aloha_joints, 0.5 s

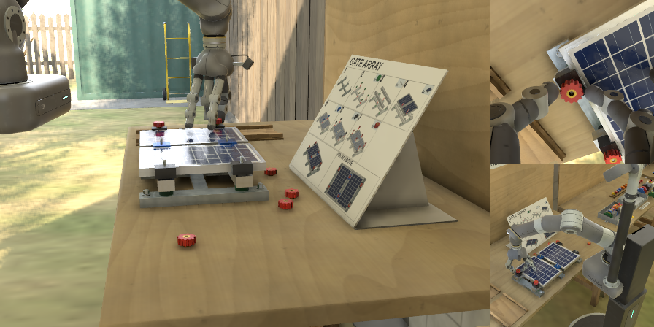R joints -82 49 -51 98 27 66 107, 455 413 101, 0 0 -100, -35 -94 0, 31, tips 0 -29 176, 30 97 175, 0 26 178, -30 97 175. Torso joints 803. Base. Camera 555 -1069 348, -2 97 -25, 100 1 -1
[-1.438, 0.854, -0.889, 1.707, 0.476, 1.144, 1.859, 0.20, 0.000, -0.029, 0.176, 0.030, 0.097, 0.175, 0.000, 0.026, 0.178, -0.030, 0.097, 0.175, 0.803, 0.000, 0.000, 0.000]

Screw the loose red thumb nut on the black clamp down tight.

[-1.234, 0.724, -0.577, 1.703, 0.224, 1.009, 0.927, 0.24, 0.000, -0.031, 0.176, 0.030, 0.123, 0.158, 0.000, 0.028, 0.178, -0.030, 0.124, 0.158, 0.803, 0.000, 0.000, 0.000]
